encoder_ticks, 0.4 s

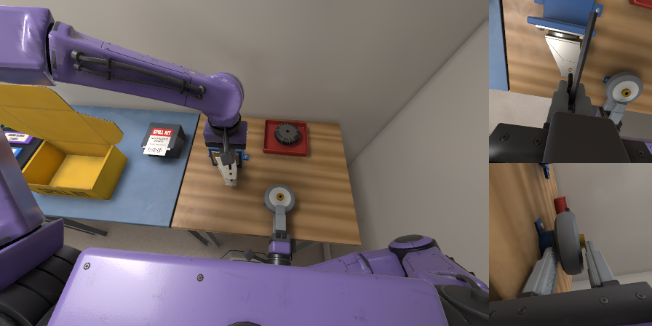R joints 31 35 64 119 -125 140 -39, 300 -86 42, 100 -1 0, 0 0 100, 41. L joints 135 24 51 118 -38 -71 90, 399 73 190, -1 1 -100, 0 -100 -1, 12. Torso joints 819. Base. Head 5 60. Camera 116 6 657, 49 4 -87, 9 -100 0
2395,2441,2773,3403,629,3635,1599,41,3579,2325,2627,3391,1613,1239,3074,12,819,0,0,2048,2105,2734

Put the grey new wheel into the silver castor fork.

2392,2442,2776,3409,626,3635,1592,1,3579,2326,2627,3392,1613,1239,3074,0,819,0,0,2048,2105,2734
